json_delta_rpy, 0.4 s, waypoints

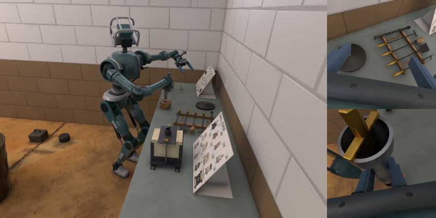R 349 136 189, -42 67 -61, 85 53 0, 26. L 491 268 341, 78 -29 -55, -35 -94 0, 110. Base. Camera 1100 -1409 826, -40 80 -44, 89 46 2

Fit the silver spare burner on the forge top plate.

{"right": {"position": {"x": 54.2, "y": -93.8, "z": 26.0}, "rotation": {"roll": 0.1, "pitch": 0.3, "yaw": -24.9}, "grip": 0.00}, "left": {"position": {"x": -0.3, "y": 0.1, "z": 0.1}}, "base": {"forward": 0.0, "left": -0.2, "turn_left": 0.0}}
